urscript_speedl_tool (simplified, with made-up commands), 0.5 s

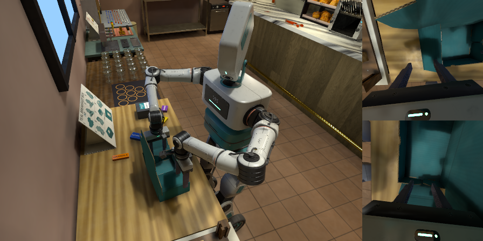R -127 922 828, -1 100 0, -92 -1 -40, 61. L 6 873 619, 0 100 -1, -41 1 91, 74. Base. Camera 1008, 0 64 77, 100 0 0

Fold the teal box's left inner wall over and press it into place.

right: speedl(in_tool([0.000, 0.000, 0.000, 0.00, 0.00, 0.00]), a=5)
right: rq_move(133)
left: speedl(in_tool([-0.003, 0.026, 0.089, 0.00, 0.25, 0.00]), a=5)
left: rq_move(120)
set_base([0.000, 0.000, 0.000])
